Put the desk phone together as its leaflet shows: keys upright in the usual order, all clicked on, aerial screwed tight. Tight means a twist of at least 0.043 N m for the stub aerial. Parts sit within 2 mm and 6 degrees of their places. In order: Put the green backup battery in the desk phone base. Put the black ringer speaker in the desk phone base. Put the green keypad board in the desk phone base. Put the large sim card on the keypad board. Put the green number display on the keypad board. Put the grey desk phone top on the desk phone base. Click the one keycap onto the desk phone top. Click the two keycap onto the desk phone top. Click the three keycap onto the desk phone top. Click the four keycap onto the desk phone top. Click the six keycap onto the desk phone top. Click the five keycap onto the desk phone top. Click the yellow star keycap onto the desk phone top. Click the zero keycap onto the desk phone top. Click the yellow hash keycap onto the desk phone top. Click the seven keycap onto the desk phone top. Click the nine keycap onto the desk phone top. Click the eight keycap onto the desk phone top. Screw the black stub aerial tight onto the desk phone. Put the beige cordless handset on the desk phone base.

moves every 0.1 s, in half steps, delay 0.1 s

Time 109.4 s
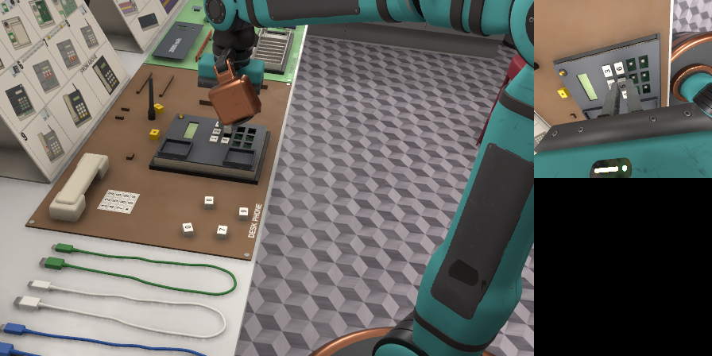C535 R496651504500600500599500486013

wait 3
R500504498
R500510496
R500514496
R502512496
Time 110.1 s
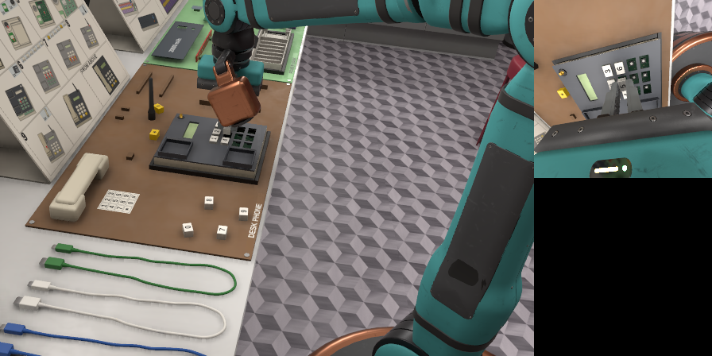C535 R496653503500600500599500486013

R502508498
hold
hold
hold
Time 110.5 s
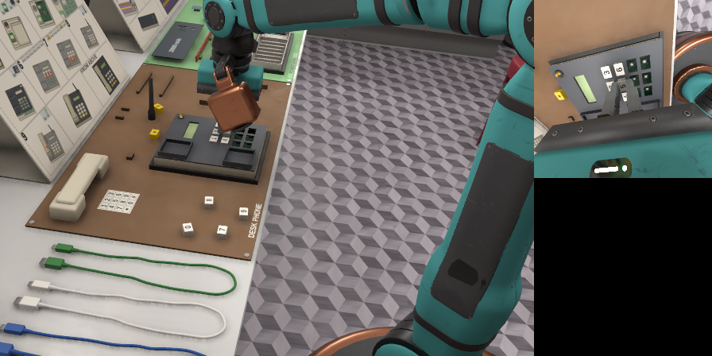C535 R496654503500600500599500486013

hold
R502496498500500500510
R502496498500500500506
hold
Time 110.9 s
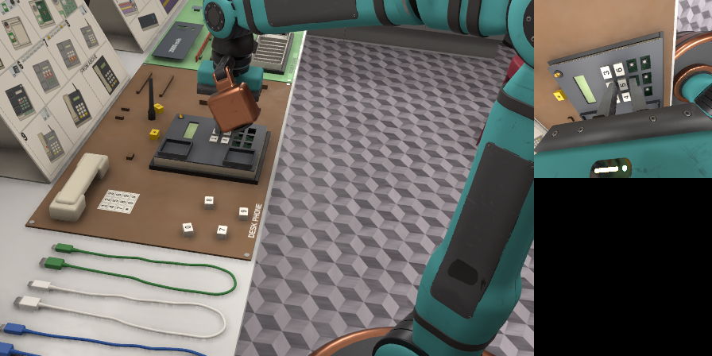C535 R496654503500600500599500486023

R500498500
R500496500
R500490498
R502488498
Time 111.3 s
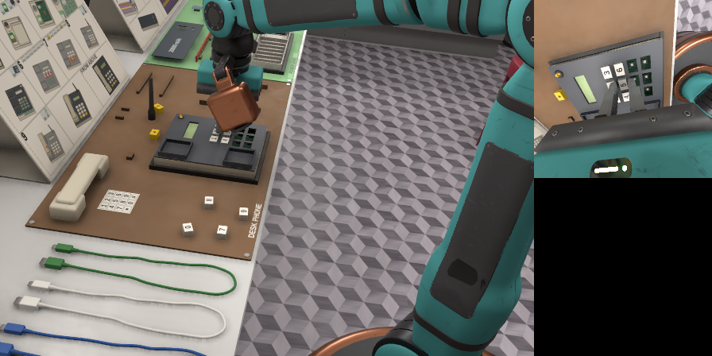C535 R496654503500600500599500486019

hold
hold
hold
R500498498500500500481
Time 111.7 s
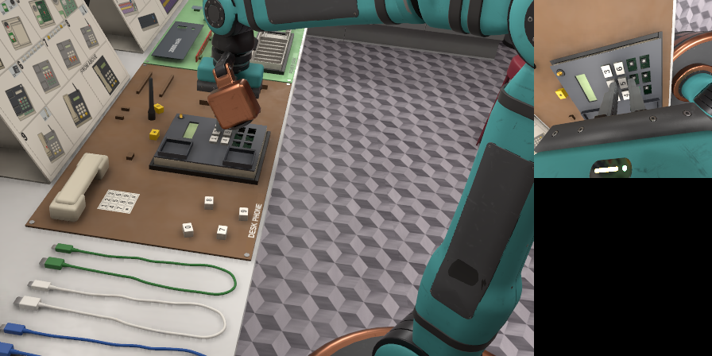C535 R496653503500600500599500486019

hold
hold
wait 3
R502502500
R502506500
